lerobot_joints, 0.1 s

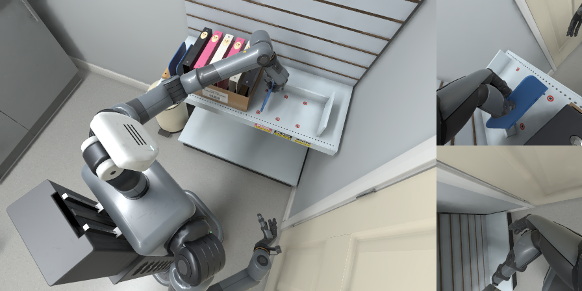R joints -41 13 9 96 -92 40 -140, 351 -281 608, 60 78 -17, 38 -47 -80, 96, tips 17 -13 122, 29 106 123, 6 107 125, -18 107 121. L joints 61 25 -28 72 63 -85 -38, 697 71 900, 11 13 -98, -28 96 10, 0, tips 17 -39 123, 24 -53 124, 6 -51 124, -13 -50 120. Torso joints 545. Base. Camera 89 -254 1752, 28 30 -91, 73 -68 0
{"right_j1.pos": -40.9, "right_j2.pos": 12.8, "right_j3.pos": 8.8, "right_j4.pos": 96.2, "right_j5.pos": -92.4, "right_j6.pos": 39.8, "right_j7.pos": -140.2, "right_grip.pos": 100, "right_thumb_x.pos": 16.9, "right_thumb_y.pos": -12.7, "right_thumb_z.pos": 121.9, "right_index_x.pos": 29.1, "right_index_y.pos": 106.0, "right_index_z.pos": 123.5, "right_middle_x.pos": 5.6, "right_middle_y.pos": 107.0, "right_middle_z.pos": 124.6, "right_ring_x.pos": -18.0, "right_ring_y.pos": 106.8, "right_ring_z.pos": 121.1, "left_j1.pos": 60.8, "left_j2.pos": 24.5, "left_j3.pos": -27.7, "left_j4.pos": 71.9, "left_j5.pos": 63.0, "left_j6.pos": -84.6, "left_j7.pos": -37.9, "left_grip.pos": 0, "left_thumb_x.pos": 17.2, "left_thumb_y.pos": -38.5, "left_thumb_z.pos": 122.6, "left_index_x.pos": 24.1, "left_index_y.pos": -53.5, "left_index_z.pos": 124.0, "left_middle_x.pos": 5.6, "left_middle_y.pos": -51.3, "left_middle_z.pos": 124.3, "left_ring_x.pos": -12.8, "left_ring_y.pos": -50.0, "left_ring_z.pos": 120.4, "t1.pos": 544.8, "forward.pos": 0.0, "left.pos": 0.0, "turn_left.pos": 0.0}

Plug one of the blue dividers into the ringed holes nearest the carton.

{"right_j1.pos": -40.9, "right_j2.pos": 12.8, "right_j3.pos": 8.7, "right_j4.pos": 96.3, "right_j5.pos": -92.4, "right_j6.pos": 39.7, "right_j7.pos": -140.2, "right_grip.pos": 100, "right_thumb_x.pos": 16.8, "right_thumb_y.pos": -12.7, "right_thumb_z.pos": 121.9, "right_index_x.pos": 29.1, "right_index_y.pos": 105.9, "right_index_z.pos": 123.5, "right_middle_x.pos": 5.6, "right_middle_y.pos": 107.0, "right_middle_z.pos": 124.6, "right_ring_x.pos": -18.0, "right_ring_y.pos": 106.8, "right_ring_z.pos": 121.1, "left_j1.pos": 56.9, "left_j2.pos": 26.1, "left_j3.pos": -25.8, "left_j4.pos": 76.0, "left_j5.pos": 63.8, "left_j6.pos": -83.0, "left_j7.pos": -38.9, "left_grip.pos": 0, "left_thumb_x.pos": 21.3, "left_thumb_y.pos": -69.7, "left_thumb_z.pos": 106.6, "left_index_x.pos": 22.1, "left_index_y.pos": -34.8, "left_index_z.pos": 114.3, "left_middle_x.pos": 5.6, "left_middle_y.pos": -37.5, "left_middle_z.pos": 116.3, "left_ring_x.pos": -12.9, "left_ring_y.pos": -47.6, "left_ring_z.pos": 119.4, "t1.pos": 544.8, "forward.pos": 0.0, "left.pos": 0.0, "turn_left.pos": 0.0}
